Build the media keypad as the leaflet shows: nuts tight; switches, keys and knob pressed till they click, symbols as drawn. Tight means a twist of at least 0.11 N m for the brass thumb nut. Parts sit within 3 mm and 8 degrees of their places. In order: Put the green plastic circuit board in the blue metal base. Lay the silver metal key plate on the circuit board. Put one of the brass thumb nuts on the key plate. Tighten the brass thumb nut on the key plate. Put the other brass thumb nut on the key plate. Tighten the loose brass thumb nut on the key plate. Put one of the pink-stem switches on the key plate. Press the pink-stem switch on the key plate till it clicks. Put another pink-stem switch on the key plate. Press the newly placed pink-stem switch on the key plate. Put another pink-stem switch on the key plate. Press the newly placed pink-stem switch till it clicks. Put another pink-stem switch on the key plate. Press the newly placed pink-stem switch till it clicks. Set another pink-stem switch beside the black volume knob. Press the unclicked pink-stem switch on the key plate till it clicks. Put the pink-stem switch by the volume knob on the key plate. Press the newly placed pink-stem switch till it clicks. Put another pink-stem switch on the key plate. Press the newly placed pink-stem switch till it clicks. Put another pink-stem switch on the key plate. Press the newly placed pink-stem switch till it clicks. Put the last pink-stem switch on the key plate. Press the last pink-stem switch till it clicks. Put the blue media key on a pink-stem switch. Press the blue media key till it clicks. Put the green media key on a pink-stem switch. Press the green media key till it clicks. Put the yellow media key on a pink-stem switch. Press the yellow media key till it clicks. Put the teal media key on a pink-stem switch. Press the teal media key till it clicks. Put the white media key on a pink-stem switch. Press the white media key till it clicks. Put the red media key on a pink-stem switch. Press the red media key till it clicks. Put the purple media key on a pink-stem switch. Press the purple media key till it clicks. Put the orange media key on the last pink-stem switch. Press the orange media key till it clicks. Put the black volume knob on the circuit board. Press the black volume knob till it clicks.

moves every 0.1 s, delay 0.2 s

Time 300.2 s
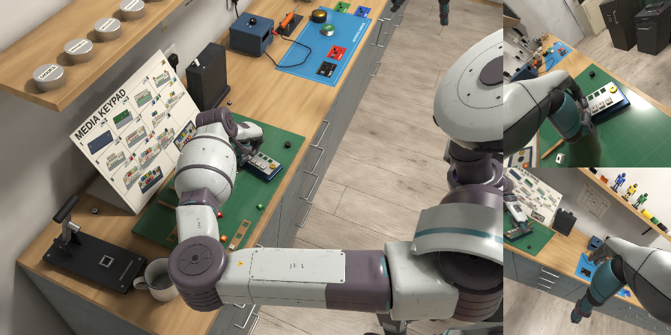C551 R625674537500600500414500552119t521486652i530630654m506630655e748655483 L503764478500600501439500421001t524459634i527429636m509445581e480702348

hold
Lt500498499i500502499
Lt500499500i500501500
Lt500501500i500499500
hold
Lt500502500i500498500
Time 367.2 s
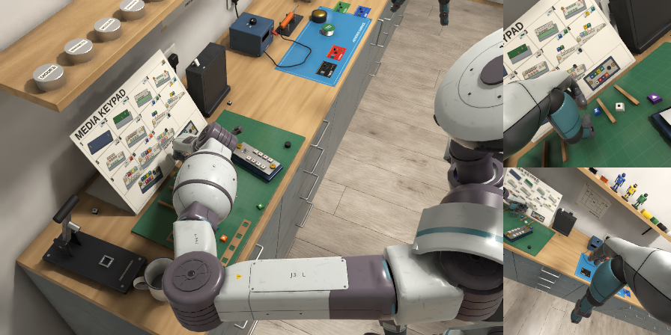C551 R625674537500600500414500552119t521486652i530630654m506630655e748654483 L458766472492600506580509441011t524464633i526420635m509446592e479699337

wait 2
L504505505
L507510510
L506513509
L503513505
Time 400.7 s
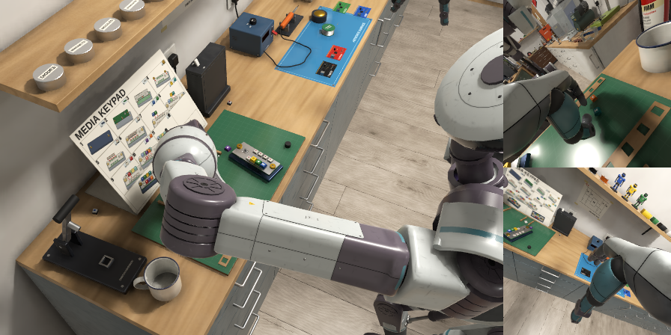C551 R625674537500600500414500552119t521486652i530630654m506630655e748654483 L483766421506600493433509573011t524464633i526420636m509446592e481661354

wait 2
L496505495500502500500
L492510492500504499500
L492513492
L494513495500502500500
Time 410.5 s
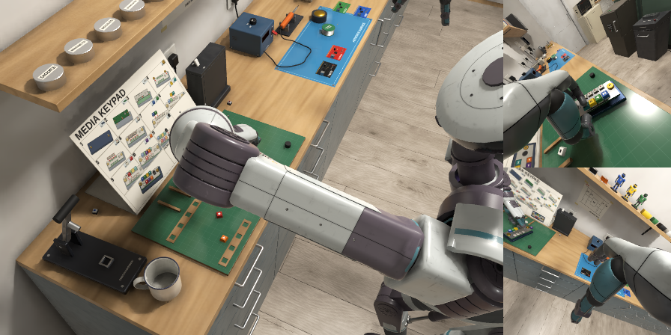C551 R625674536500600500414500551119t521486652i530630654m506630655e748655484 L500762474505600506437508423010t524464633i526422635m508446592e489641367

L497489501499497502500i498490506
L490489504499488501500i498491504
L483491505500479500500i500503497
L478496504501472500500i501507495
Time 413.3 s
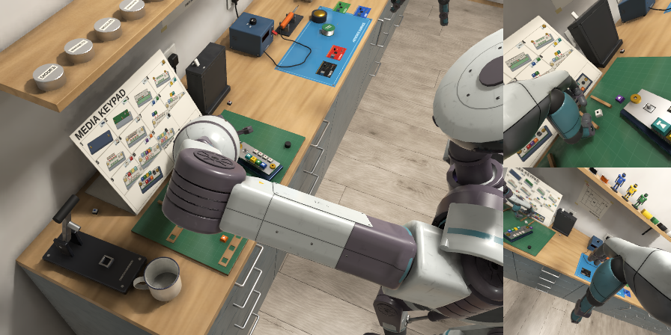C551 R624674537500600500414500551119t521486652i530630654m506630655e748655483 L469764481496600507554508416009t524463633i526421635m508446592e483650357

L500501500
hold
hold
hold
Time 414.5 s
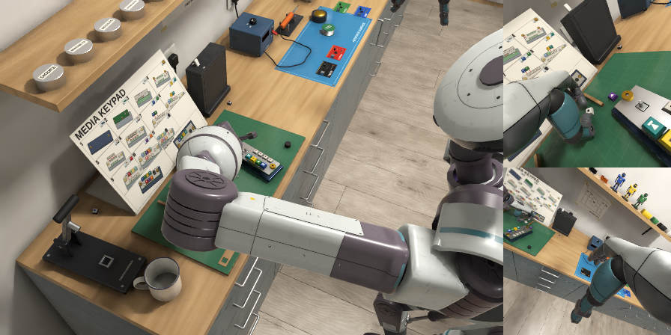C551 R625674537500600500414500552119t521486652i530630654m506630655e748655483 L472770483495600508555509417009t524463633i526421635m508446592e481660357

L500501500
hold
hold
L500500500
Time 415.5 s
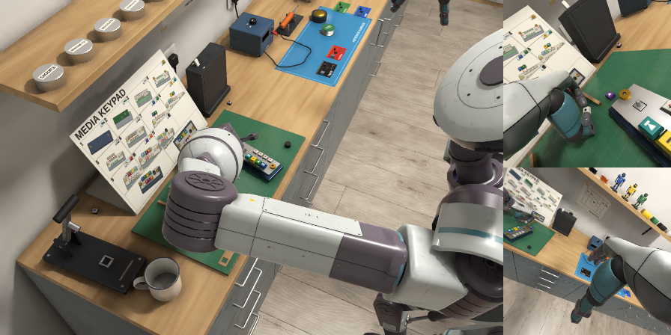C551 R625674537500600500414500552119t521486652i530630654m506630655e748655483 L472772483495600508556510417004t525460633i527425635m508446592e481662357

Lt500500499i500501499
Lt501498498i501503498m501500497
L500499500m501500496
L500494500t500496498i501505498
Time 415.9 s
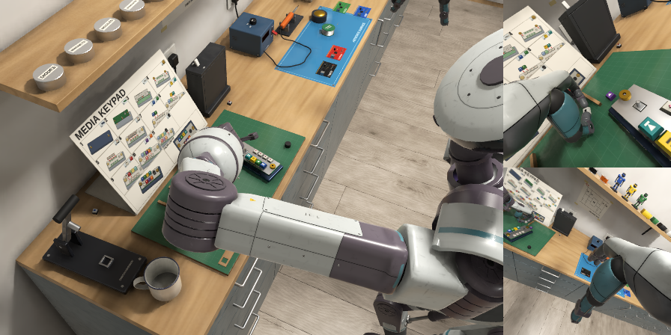C551 R625674537500600500414500552119t521486652i530630654m506630655e748655483 L472772483495600508556510417003t524459634i527427636m508446592e481662357

L500485500t500497499i501504499m500500496e502487499
L500476500i500503499m500500496e504477499
L504471500
L510470498500499500500
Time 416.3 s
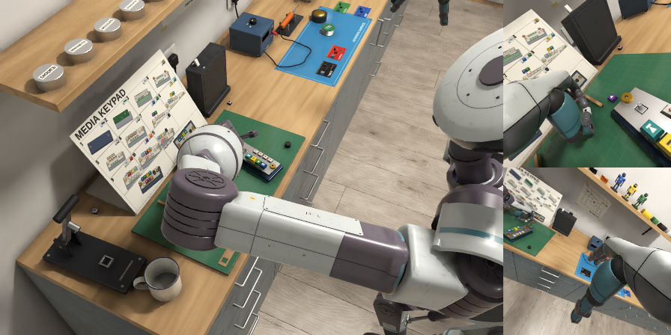C551 R624674537500600500414500552119t521486652i530630654m506630655e748655484 L472767483495600508556510418003t525459633i527427636m509446587e481660357

L521477496500496500500e504482497
L536486494500493500500
L547497492499492500500
L550499492499491500500e502499510
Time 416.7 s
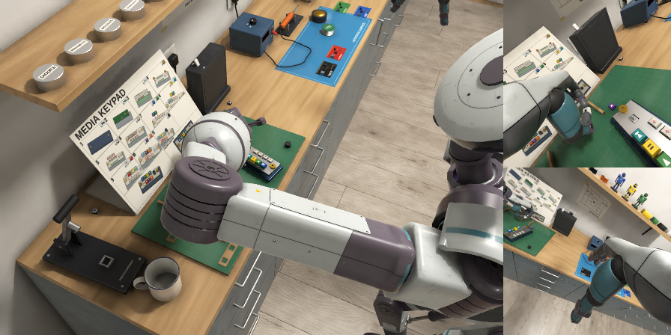C551 R625674537500600500414500551119t521486652i530630654m506630655e748655484 L479756482494599508559510420003t525459633i527427636m509446585e483651355

L552500492499491500500e504498517
L552500492500491500500i501504498m500500499e505497520
L550502492499491500500t500496499e505501523
L547503492499492500500m500499498e506501525
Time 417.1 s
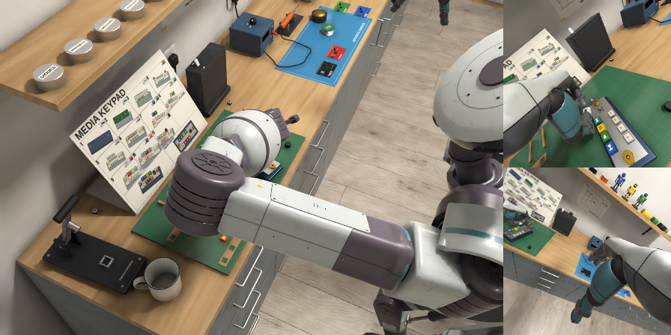C551 R625674537500600500414500552119t521486652i530630654m506630655e748655484 L500756478493599508569510428003t525459633i527427636m509446585e484650359

L537508494499494500500t500496498m500499497e505505523
L521511497499497500500e501512514
L508511499e497517505
L502505500500499500500t500497499i500503498
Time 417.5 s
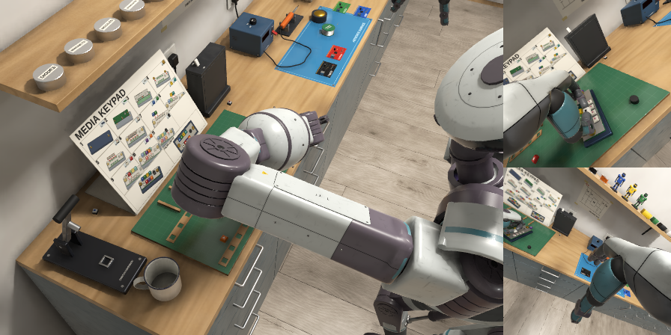C551 R625674537500600500414500552119t521486652i530630654m506630655e748654484 L518757475492599507576510436003t524459634i527427636m509445582e486651368

Lm500500502
hold
Lm500501503
hold
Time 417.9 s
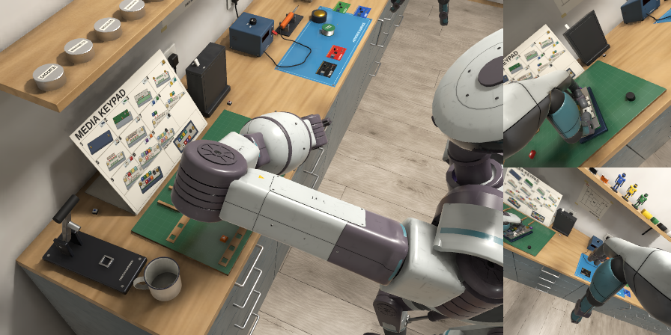C551 R624674537500600500414500551119t521486652i530630654m506630655e748655484 L519759475492599507577510437003t524460634i527427636m509445582e485656369

hold
hold
L500501500500497500500e499506501
L500502500500494500500e497516501
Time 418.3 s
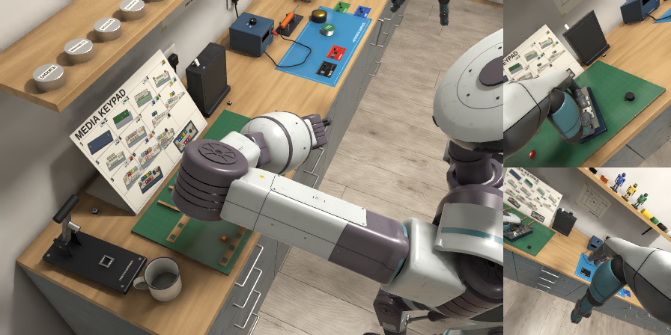C551 R625674537500600500414500552119t521486652i530630654m506630655e748655484 L519760475492599506577510437003t524460634i527427636m509446585e485656369

L501504500500492500500e497523503
L501507499499491500500e498521506
L500505500e501510507
L501506500500498500500e500505503
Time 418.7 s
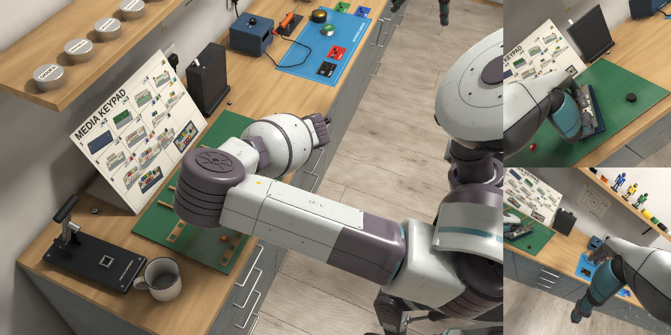C551 R625674537500600500414500552119t521486652i530630654m506630655e748654484 L519761475492600506582510444003t524460634i527427636m509446585e484662370

hold
hold
hold
hold
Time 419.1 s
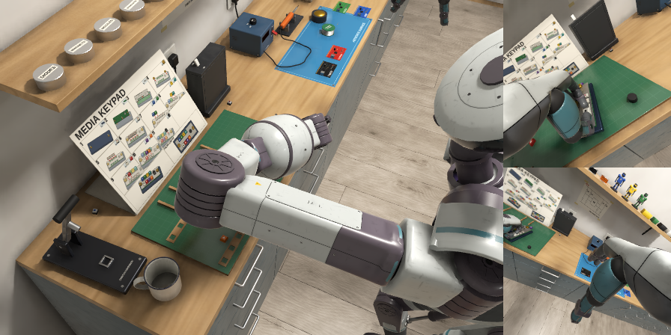C551 R625674537500600500414500552119t521486652i530630654m506630655e748655484 L519762475492600505584510447002t524459634i527427635m509446585e484665371

Lt500499500i500501500
Lt500499500i500501500
Lt500501500i500499500
hold
Lt500502500i500498500
Lt500503500i499496500m500500502
Lt500505500i499494500m500500505
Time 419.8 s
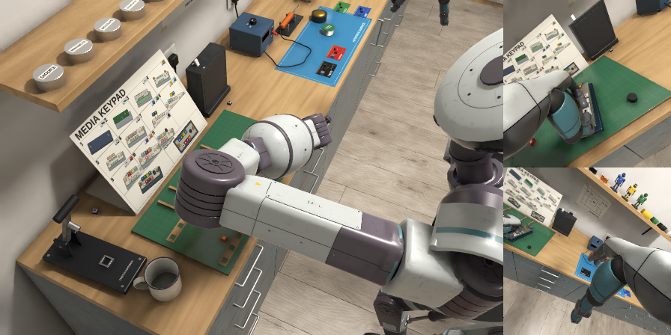C551 R625674537500600500414500552119t521486652i530630654m506630655e748655483 L519762475492600505584510447003t524460634i527427635m509446585e484665371

Lt500503500m500500506
Lm500500505
Lm500500503
L500498500i500499500
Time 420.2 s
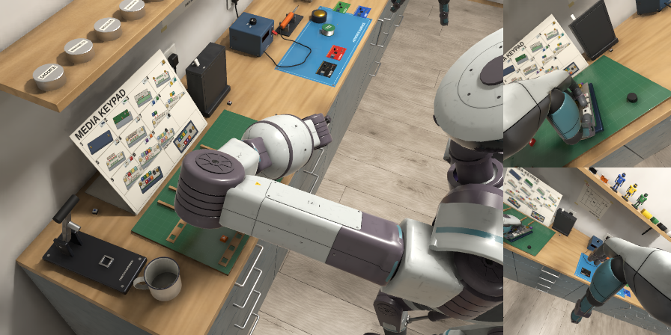C551 R625674537500600500414500552119t521486652i530630654m506630655e748655483 L519762475492600505584510447010t524464634i526421635m509446589e484665371

L500493499m500500501
L504491496499504499500
L510494491498509497500
L510501490498510497500
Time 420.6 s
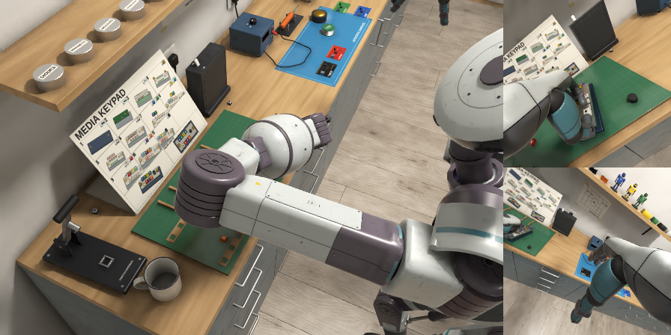C551 R625674537500600500414500552119t521486652i530630654m506630655e748655483 L519761475492600505584510447011t524464634i526420635m509446592e484664371

L506506493499507498500e498498492
L503510497
L501511500
L501513500
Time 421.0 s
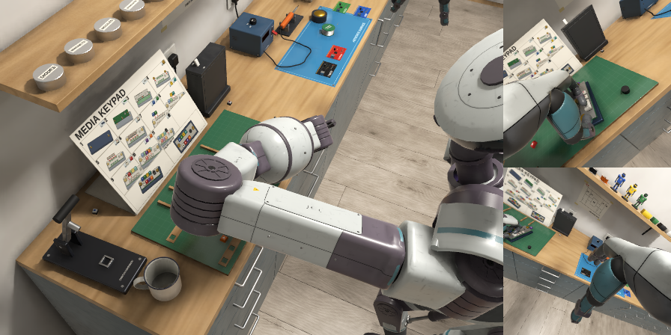C551 R625674536500600500414500552119t521486652i530630654m506630655e748655483 L523761471495600504577506437011t524464634i526420635m509446592e483663366

L500515500
L501515499i499499503
Li499498505
Li499497506
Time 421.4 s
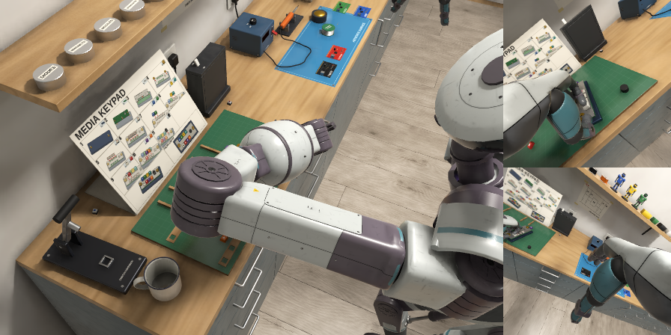C551 R625674536500600500414500551119t521486652i530630654m506630655e748655484 L523762472495600505577507437010t524464634i527421632m509446592e483664366

L501514499i499497507
hold
Li498496508
Li498495508
L501511499i498495508
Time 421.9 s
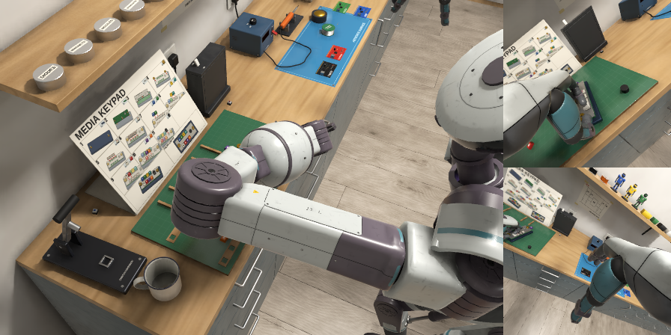C551 R625674536500600500414500552119t521486652i530630654m506630655e748655484 L523762472494600506577508437010t524464634i527422632m509446592e483665366

L501505499i498494508
L500498499i498494507e502492502
L499489498i498493506
L491486492497504499500
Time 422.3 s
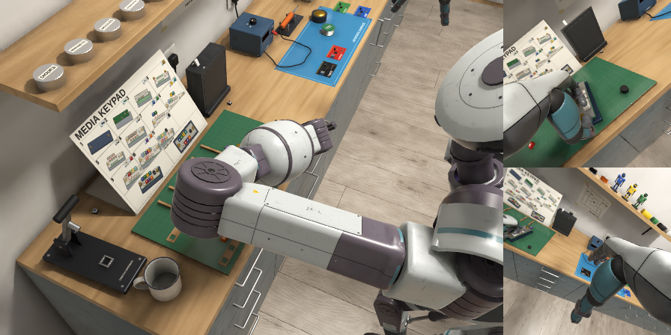C551 R625674537500600500414500552119t521486652i530630654m506630655e748655483 L523761472495600505577507437010t524464634i526421636m509446592e483664366

L478489480497509498500i500499498e493485459
L466495469498513497500i501504495e491488440
L460498463498515497500i501504495e493490433
L459501461497516497500i501503497e497491433
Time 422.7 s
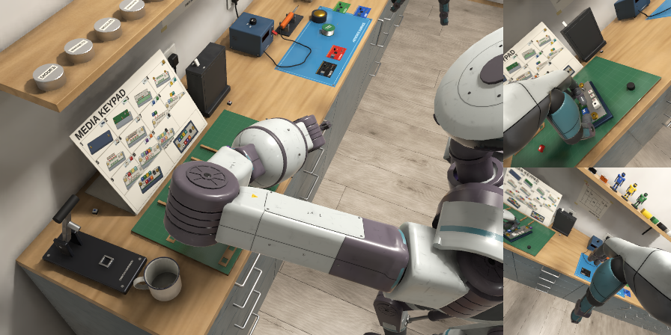C551 R625674537500600500414500552119t521486652i530630654m506630655e748655483 L517756466497600502571503430013t524464634i525416640m509446592e482658358

L459498463497516497500e502486438
L459500463497516497500e505487443
L459501463497516497500
L459499463497516498500e507498451
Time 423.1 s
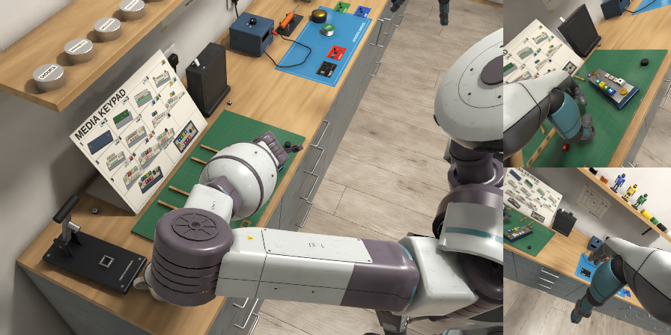C551 R624674537500600500414500552119t521486652i530630654m506630655e748654483 L500756449501600498552498415011t524464634i526420636m509446592e481653331

L459500462497516498500
L464507467497514498500e506504468
L473517477497511499500e500519478
L485525486498507499500
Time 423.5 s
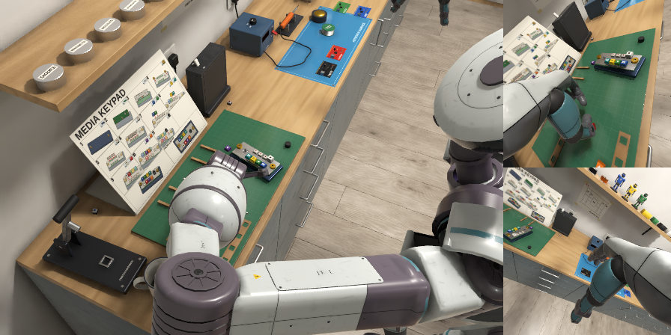C551 R625674537500600500414500551119t521486652i530630654m506630655e748655483 L483756433502600493531493405011t524464634i526420636m509446592e484651310

L492520495
L500519498
hold
hold
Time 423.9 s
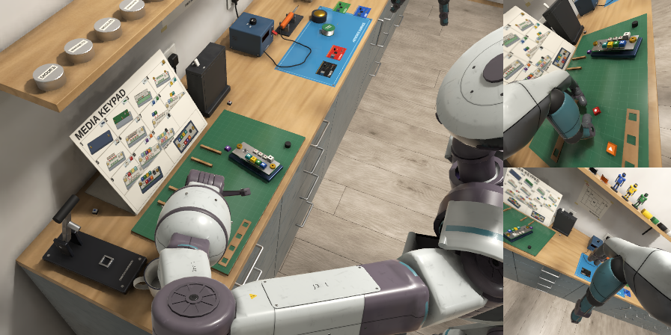C551 R624674537500600500414500551119t521486652i530630654m506630655e748654483 L477766428503600491522491403011t524464634i526420636m509446592e483659304

hold
hold
hold
hold
hold
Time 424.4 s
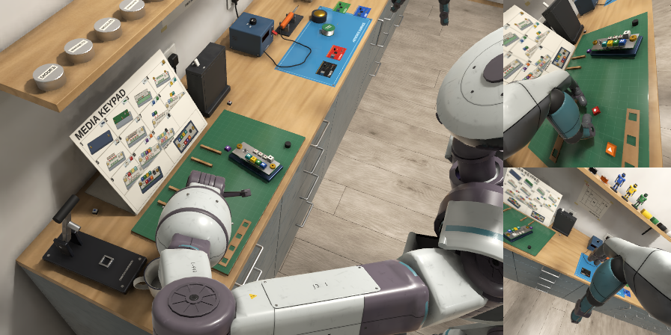C551 R625674537500600500414500552119t521486652i530630654m506630655e748654483 L477766428502600491522491403011t524464634i526420636m509446592e483660304

hold
L505505501
L510511502
L509514502499501500500
L505512502
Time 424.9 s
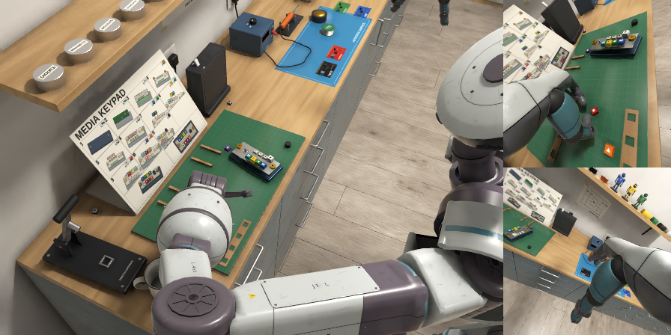C551 R625674537500600500414500552119t521486652i530630654m506630655e748654483 L479768428502600491522491403011t524464634i526420636m509446592e483660305

L503508501
hold
hold
Li500502500
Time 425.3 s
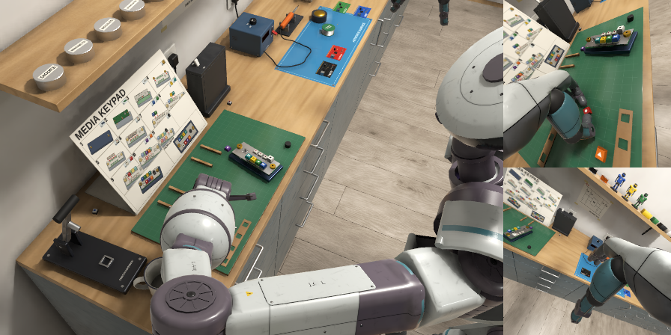C551 R625674537500600500414500552119t521486652i530630654m506630655e748654483 L481772429502600490522490403011t524464634i526420635m509446592e482663307

Lt500497500i501505500
hold
Lt500496499i501505500
Lt500497499i500505500
Lt500497500i500505500
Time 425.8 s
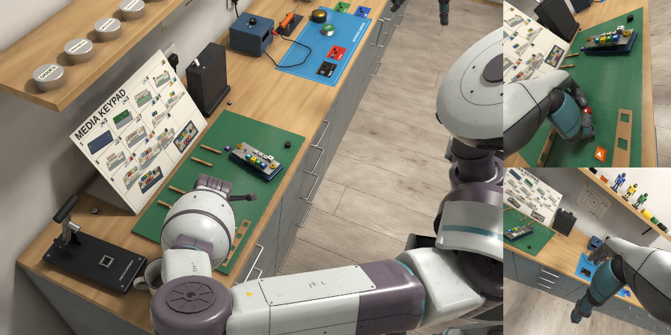C551 R625674537500600500414500552119t521486652i530630654m506630655e748654483 L481772429502600490522490403006t524462634i527424635m509446592e482663307

Lt500497500i500505500
Lt500500499i500501499
Lt501498498i501503498m500500498
Lm500501496
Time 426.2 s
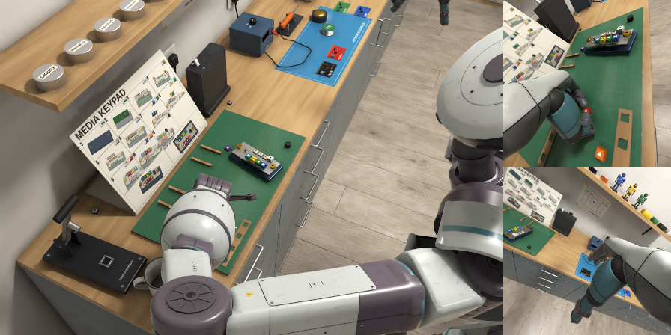C551 R625674537500600500414500552119t521486652i530630654m506630655e748654483 L481772429502600490522490403003t524460634i527428636m509446592e482663307

Lt500496498i501504498
L500495500t500496499m500500496
L500489500m500500496
L500480500m500500496e503486495
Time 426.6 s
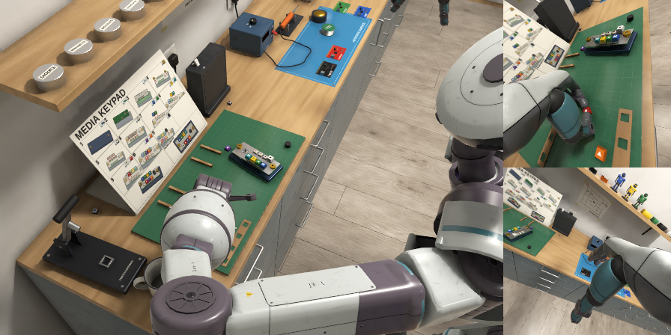C551 R625674537500600500414500552119t521486652i530630654m506630655e748654483 L481772429502600490522490403003t524460633i527428636m509447589e482663307

L501474501m500500496e503483496
L505470507500503500500e503483502
L511474514500507500500m500499497e501485508
L517480528500514500500e497487525
